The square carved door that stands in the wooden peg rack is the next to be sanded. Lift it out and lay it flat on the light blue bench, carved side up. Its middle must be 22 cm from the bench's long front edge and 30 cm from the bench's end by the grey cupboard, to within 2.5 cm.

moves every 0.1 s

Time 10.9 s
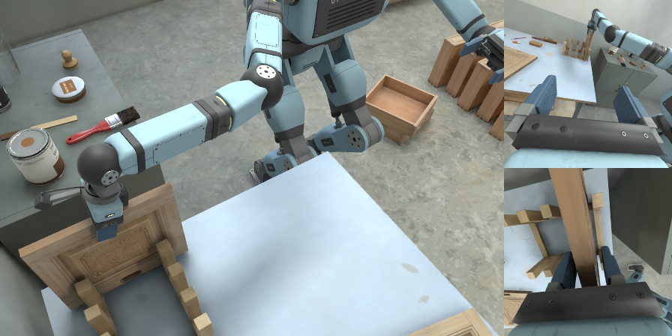C551 R422688366478597487449500586042e504657440 L638662467411507455454488588094e700715567

hold
hold
R500499500500500500460
R500500499500500500460
R500500500500500500460
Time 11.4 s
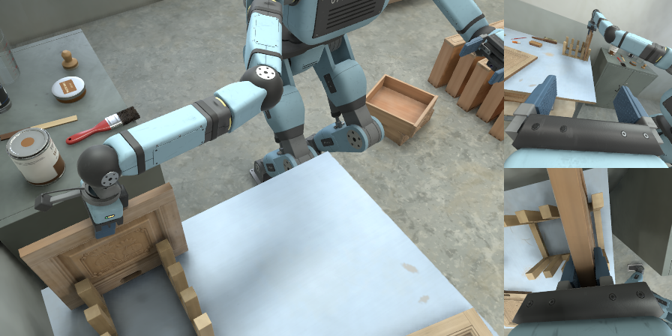C551 R422689366478597487449500586021e504658440 L638662467411507455454488588094e700715567

R500500500500500500479
R500498500
R500490500
R500479501
R500464502
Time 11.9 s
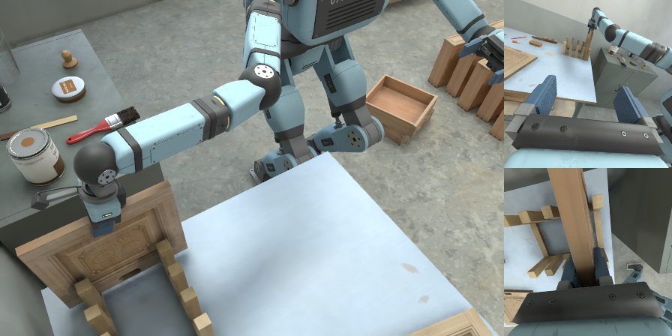C551 R421684366479597488449499586021e503656440 L638662466411507455454488588094e700715567

R502451502
R502447502e495471502
R501450501e495473504
R500454501e493475504
R500459501e493477505
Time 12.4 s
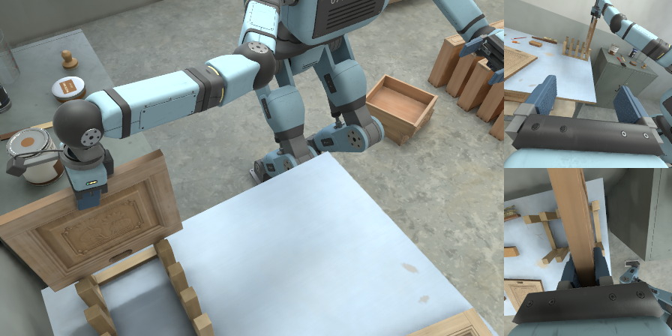C551 R421660366478597488449499586021e499642441 L638662467411507455454488588094e700715567

R501467501499500501500e493482503
R502477501e496488502
R501487501e499493502
Re499497501
hold
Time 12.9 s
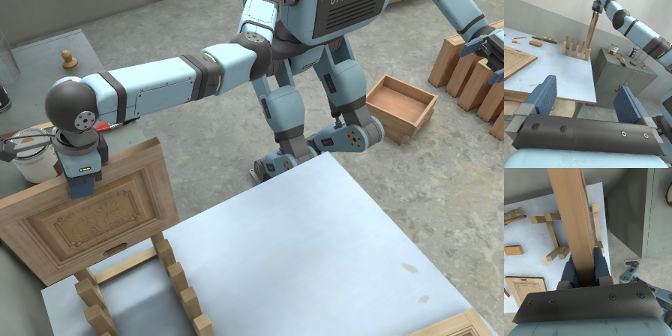C551 R421653366478597487449500586021e497637442 L638662467411507455454488588094e700715567

hold
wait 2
R502494502
R503493502
hold
hold
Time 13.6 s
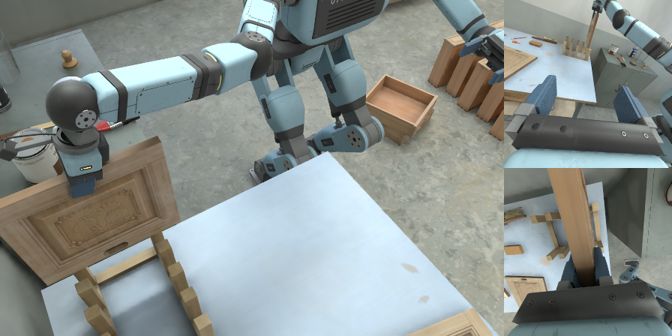C551 R422652366478597487449500586021e498637442 L638662467411507455454488588094e700715567

hold
R513492504502502500500
R527489507503505501500
R542486508504506502500e536501498
R550486508503507502500e544502500
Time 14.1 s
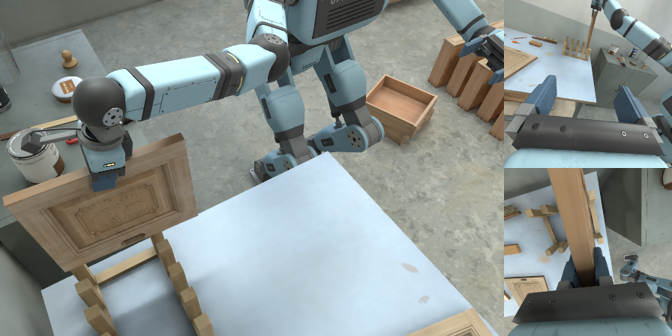C551 R435649369475597494456494589021e507638442 L638662467411507455454488588094e700715567

R555488507502506501500e548504503
R556490506500504501500e549505505
R557493505497502501500e551508507
R558496504495501500500e553507511
R558499503493499500500e552508513
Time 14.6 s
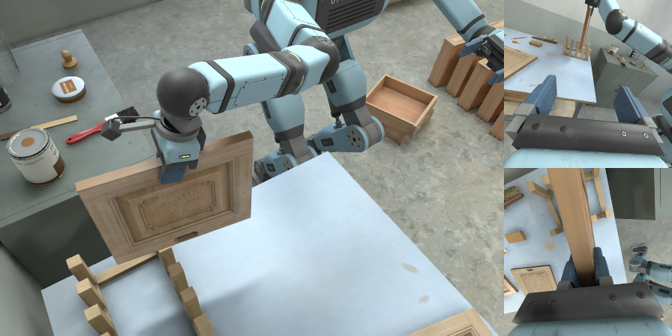C551 R465648371475596490461499592021e534641445 L638662467411507455454488588094e700715567

R557501502491497500500e551512516
R556504501490495499500e550510519
R555506501489494498500
R555509501488492497500
R554512501488490497500
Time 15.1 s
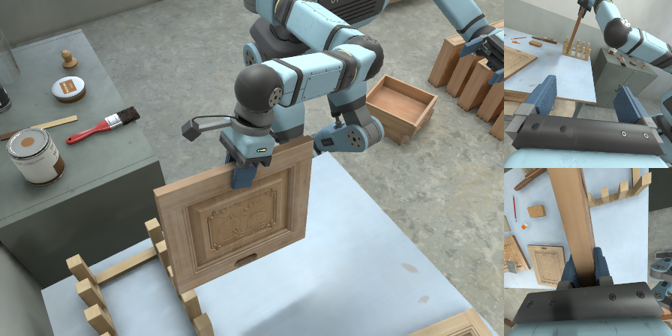C551 R495654370481592466450521584021e562649456 L638662467411507455454488588094e700715568

R554514500488488497500
R553515501488487497500e537514528
R553514501489486497500e532510526
R554514502491485496500e529508526
R554514503493484495500e525505524
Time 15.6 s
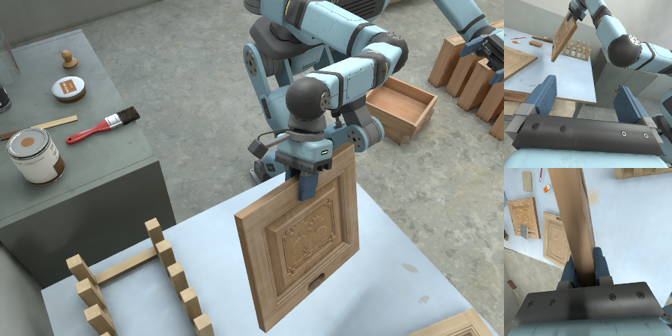C551 R525664370500584445432540562021e581656470 L638662467411507455454488588094e700715567

R554516504496484495500
R554516505499484496500
R552519507501484495500
R546525510503486495500e509523513
R539531511504488495500e503540509
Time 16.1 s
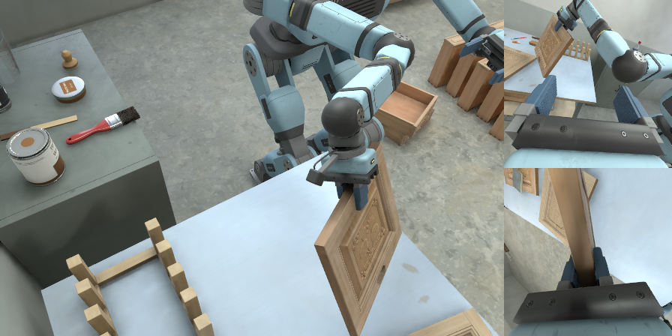C551 R553678373523584451420545541021e589663480 L638662467411507455454488588094e700715567

R527541511504491495500e498548507
R516545510503495494500e496547508
R501540510500498493500e496536507
R489531510497499491500e495529506
R479524512494500487500e491530503
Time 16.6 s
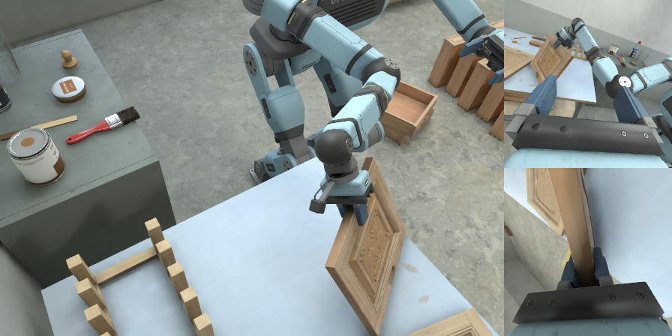C551 R556701378537581454424555534021e587685484 L638662467411507455454488588094e700715567

R472521514493500484500e490526501
R470521514492500482500e492517499
R471522513492501482500
R474525512492501483500
R477527512492500483500
